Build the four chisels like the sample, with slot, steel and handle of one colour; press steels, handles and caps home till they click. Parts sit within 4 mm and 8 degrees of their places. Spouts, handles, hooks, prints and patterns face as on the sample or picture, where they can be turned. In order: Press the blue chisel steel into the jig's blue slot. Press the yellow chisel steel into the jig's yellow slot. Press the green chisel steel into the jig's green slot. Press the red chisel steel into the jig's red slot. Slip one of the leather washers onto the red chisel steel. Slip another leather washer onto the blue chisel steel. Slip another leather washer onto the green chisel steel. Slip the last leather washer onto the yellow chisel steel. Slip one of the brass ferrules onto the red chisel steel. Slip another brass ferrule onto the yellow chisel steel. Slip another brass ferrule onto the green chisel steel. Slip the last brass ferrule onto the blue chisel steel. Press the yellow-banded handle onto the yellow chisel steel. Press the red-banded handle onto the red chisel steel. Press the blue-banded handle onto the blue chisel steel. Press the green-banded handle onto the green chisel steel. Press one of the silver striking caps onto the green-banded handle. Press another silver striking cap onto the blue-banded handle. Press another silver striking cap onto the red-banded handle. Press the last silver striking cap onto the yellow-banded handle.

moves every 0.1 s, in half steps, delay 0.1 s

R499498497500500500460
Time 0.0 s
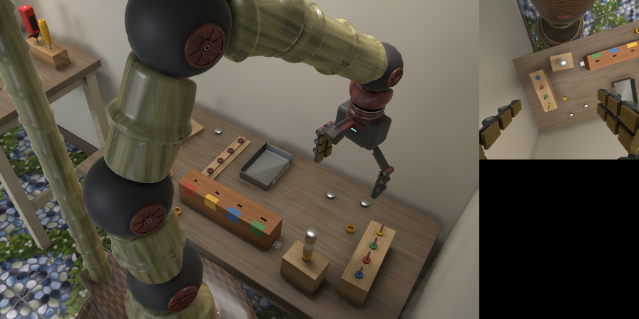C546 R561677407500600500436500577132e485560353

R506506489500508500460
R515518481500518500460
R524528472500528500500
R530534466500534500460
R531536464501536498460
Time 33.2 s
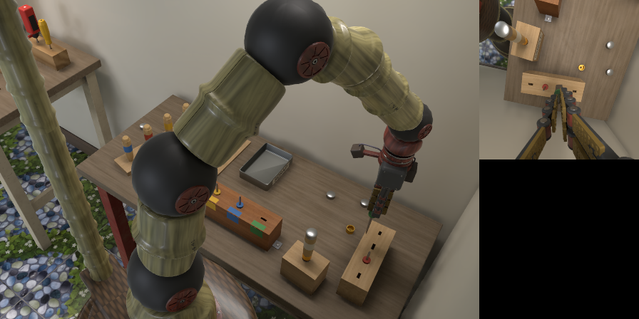C546 R582710412500600500528500596004e514573369

R437504520502464501500
R437506520500464500500
R436504517500462500500
R434504516501462503500
R436502517501462503500
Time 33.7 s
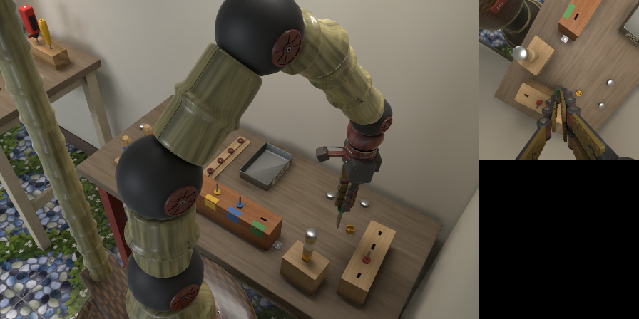C546 R565712418500600500494500600004e505571370

R438504518502464501500
R438504518502464501500
R436504517499462502500
R438504518499462502500
R438504518502464501500
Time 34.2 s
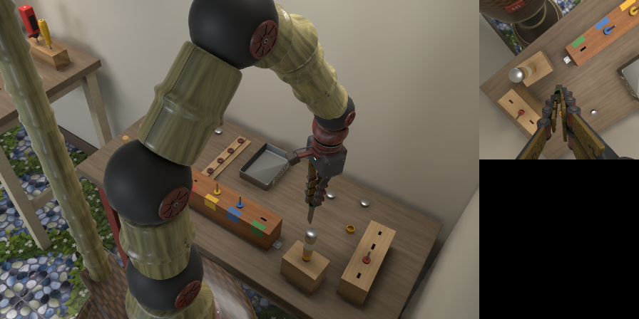C546 R548714424500600499460501592004e498569371

R436504517502464501500
R436502517502462501500
R439504517501462503500
R439504517501464503500
R440504518501464503500
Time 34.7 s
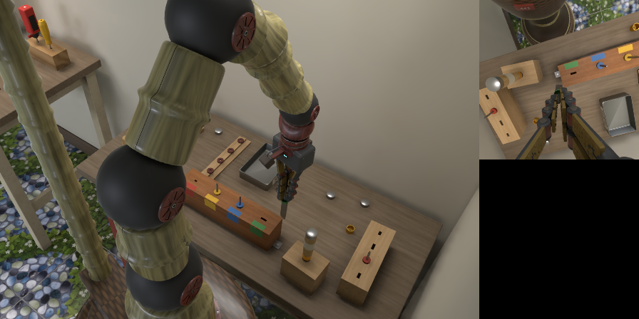C546 R531716429500600500431500572004e491568372

R447502514502468501500
R458502511502476501500
R477500505502486501500
hold
R500496496499500502500
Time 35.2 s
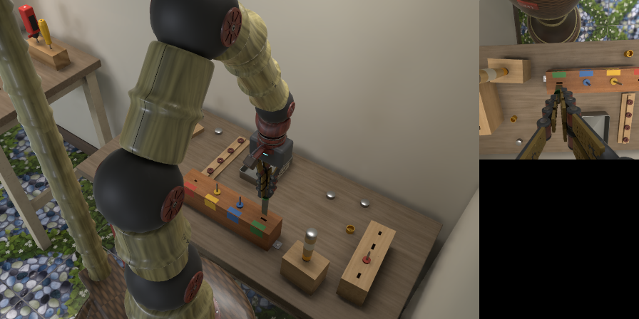C546 R521717433500600500418500558004e488568373

hold
R499496497
R498498499
R498510499
R500524500
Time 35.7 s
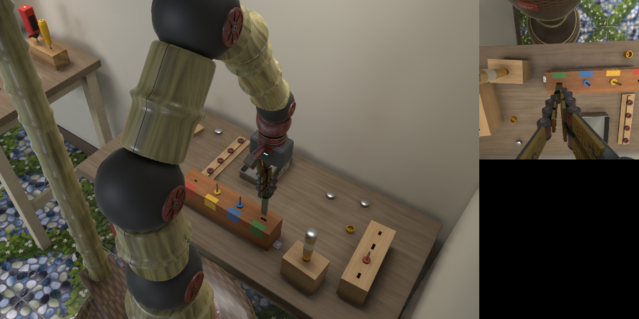C546 R521718433500600500419500558004e488568373

R500526500501498498500
R500518500
R498514495
R498512495
hold
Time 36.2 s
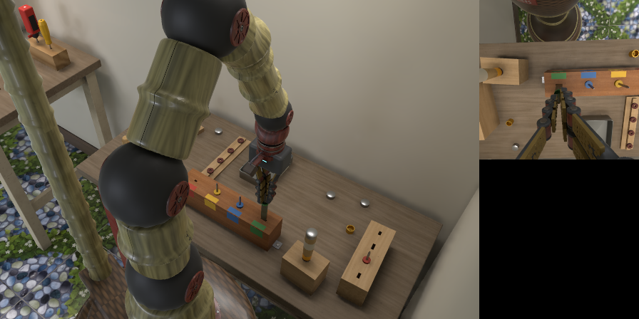C546 R521725433500600500418500558004e490571378

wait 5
R500496496
hold
hold
hold
R501514498
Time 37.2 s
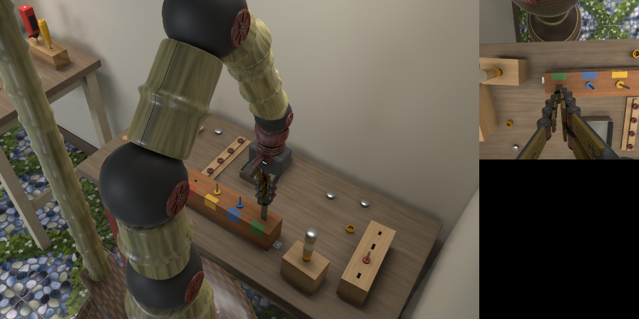C546 R521725433500600500418500558004e490571378

R501530498
R500540496
R500542496
R499544497502500501500
R497542496
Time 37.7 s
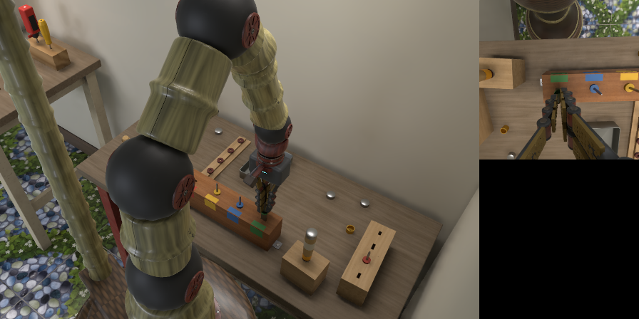C546 R521736433500600500418500557004e495577385

R498534495
R498526495
R498520495
R498518492
R498518492
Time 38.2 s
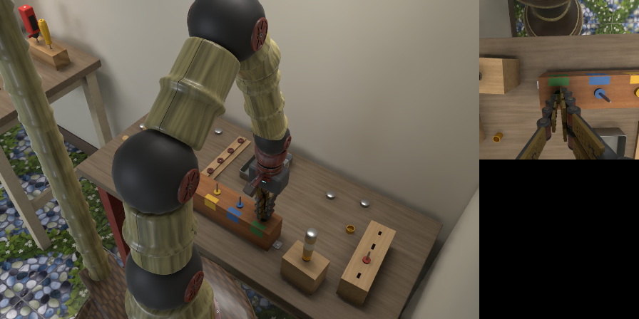C546 R521741433500600501418500558004e497580389

hold
hold
R499508493
R498498495498500499512
R500496496
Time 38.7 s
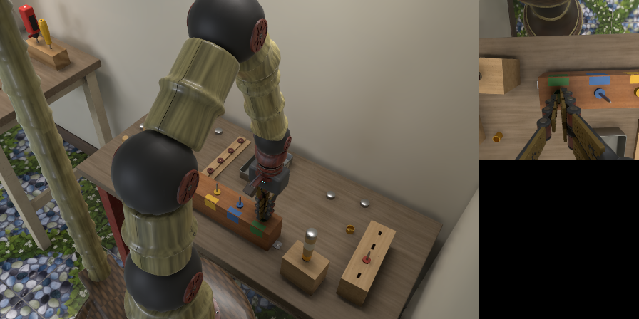C546 R521741433500600500418500558004e497580389

R500496496500500500500
hold
hold
hold
R499492497
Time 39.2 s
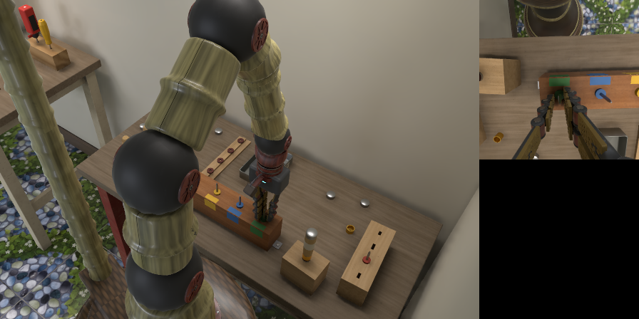C546 R522741433500600500418500558018e497580389

R499474497
R499454497500502500500
R502438496500508500500
R508432493500516500500
R524442486500526500500
